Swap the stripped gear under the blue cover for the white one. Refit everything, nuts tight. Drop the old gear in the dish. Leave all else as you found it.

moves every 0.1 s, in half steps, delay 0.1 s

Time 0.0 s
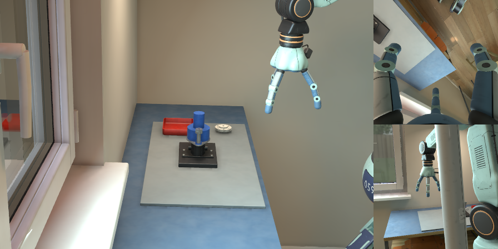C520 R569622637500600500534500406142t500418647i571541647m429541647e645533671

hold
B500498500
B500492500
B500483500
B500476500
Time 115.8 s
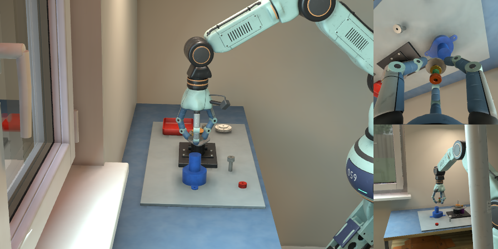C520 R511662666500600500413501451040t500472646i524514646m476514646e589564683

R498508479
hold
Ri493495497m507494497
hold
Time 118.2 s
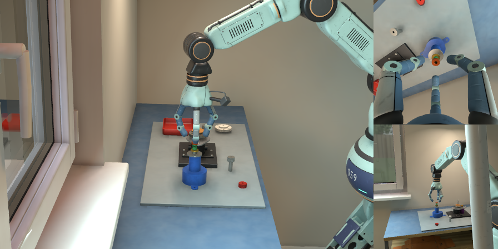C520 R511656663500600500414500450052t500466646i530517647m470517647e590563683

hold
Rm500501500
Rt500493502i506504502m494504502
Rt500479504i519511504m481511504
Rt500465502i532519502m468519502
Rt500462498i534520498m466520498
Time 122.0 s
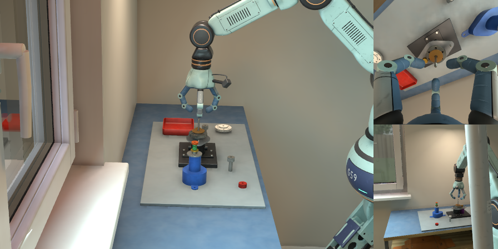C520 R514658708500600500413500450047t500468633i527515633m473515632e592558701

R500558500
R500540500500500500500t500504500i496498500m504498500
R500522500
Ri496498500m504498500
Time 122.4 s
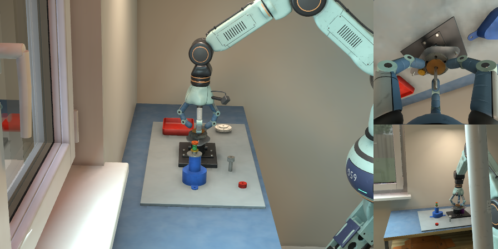C520 R514670708500600500413500450046t500469633i527515633m473515632e588563701

Rt500506500i496498500m504498500
Ri496498500m504498500
Rt500505500i496498500m504498500
Rt500500499i498499499m502499499
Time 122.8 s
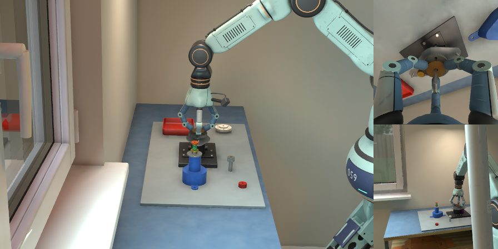C520 R514671708500600500413500450035t500475633i522513633m478513633e588563701

Rt500502497i495497497m504497497
R500498500
R500488500t500503499m505497498
R500466500t500504499i495497498
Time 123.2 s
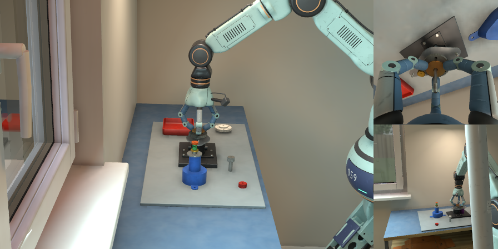C520 R514671708500600500413500450034t500475632i521512632m479512632e588562701

R500446500t500505498i494497497m506496497
R500436500
R500434500
R503450508
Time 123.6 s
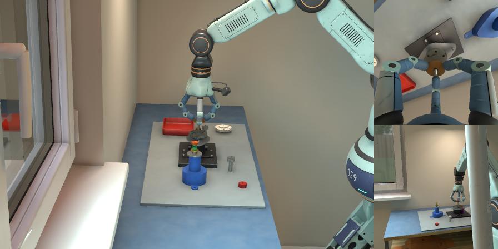C520 R514659708499600500413500450033t500475633i521512632m479513632e592558701

R506468520
R512488540
R518504556
R523520571
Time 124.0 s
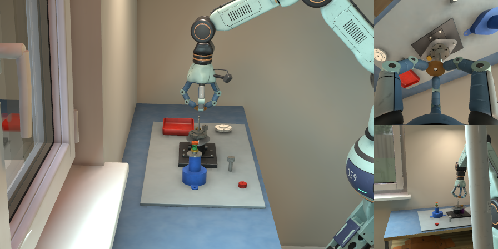C520 R516653714500600500413500450033t500475633i521512632m479513632e595555704

R525530577
R524534580
R525534582
R527536581
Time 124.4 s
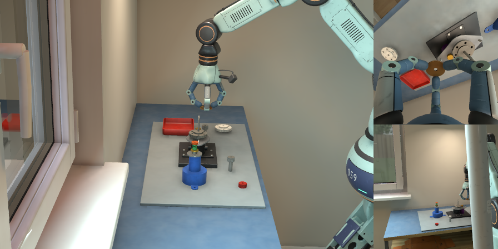C520 R521660731500600500413499450033t500475633i521512632m479513632e595556711

R527536581
R527536581
R526534579
R527536581
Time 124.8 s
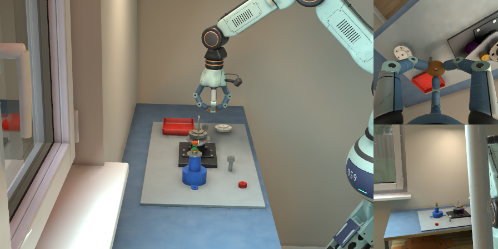C520 R526666746500600500413499450033t500475633i521512632m479513632e594558717

R524536580
R524534576
R521528565
R516522549
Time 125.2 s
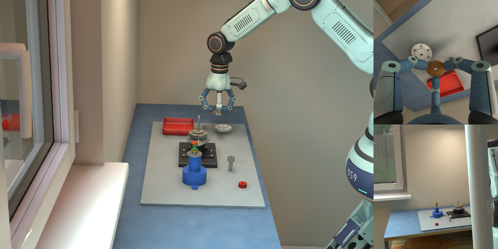C520 R532675765500600500413500450033t500475633i521512632m479513632e593563728

R510516534
R507508517m506495497
hold
hold
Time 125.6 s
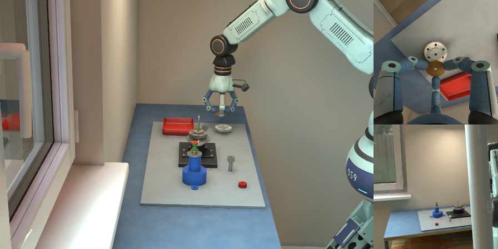C520 R535678772500600500413500450033t500475633i521512632m479512633e593565731

hold
hold
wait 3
R508516494
R515534490m506494496
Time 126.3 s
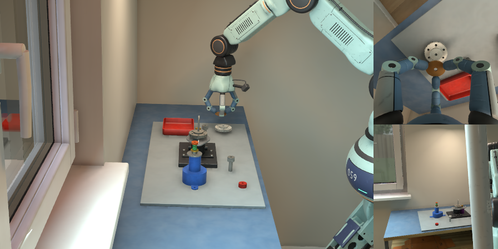C520 R535678771500600500413500450033t500475633i521512632m479512633e593565731

R512542490
R507540493
R503530498
R500518500t500504499i495497498m505496497
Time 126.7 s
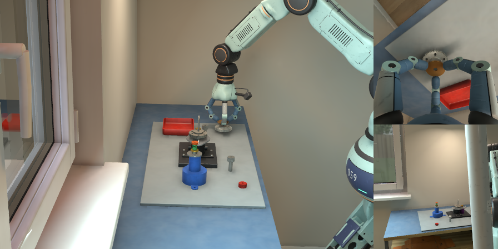C520 R537687769500600500413500450033t500475633i521512632m479512633e591567731

R500508500500498500500t500501499i498499499m502499499
Rt500499500i501501500m499501500
Rt500497500i503502500m497502500
Rt500494500i505503500m495503500
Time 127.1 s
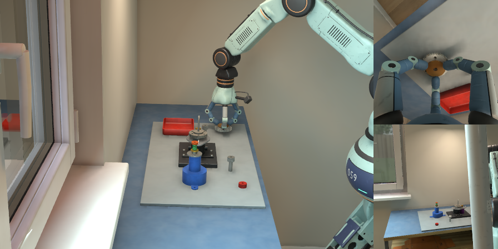C520 R537688769500600500414500450034t500474633i521512632m479512632e590568731

Ri506503500m494503500
R500496500i504502500m496502500
R501472502
R501448502
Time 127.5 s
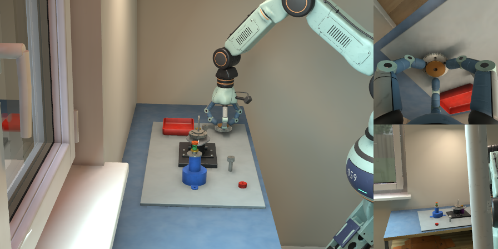C520 R537687769500600500414500450046t500469633i527515633m473515633e591567731

R502442499
R502450499
R500468500
hold
